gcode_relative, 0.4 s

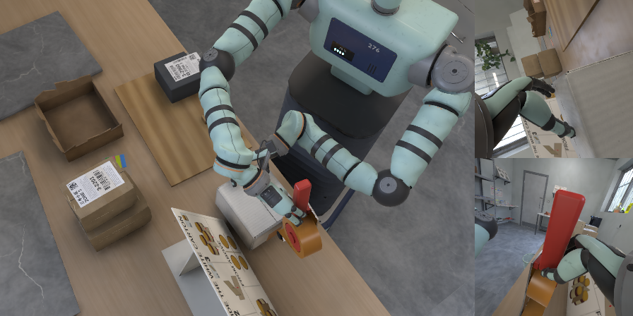R 532 115 274, -42 47 -78, 45 85 27, 15, tips 14 24 105, 18 52 106, 3 52 105. L 476 -40 115, 72 40 -56, -51 86 -5, 74, tips 13 4 105, 18 -83 105, 4 -83 106. Base. Camera 998 182 1282, -42 -23 -88, -60 80 8

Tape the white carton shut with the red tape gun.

T1 G91 G1 X-0.7 Y-6.5 Z-4.4 A-2.7 B1.3 C-2.5 S0.8
T2 G91 G1 X0.0 Y-0.3 Z0.0 A0.0 B0.0 C0.0 S59.1
T2 M100 (index) -1.0 1.0 -0.6
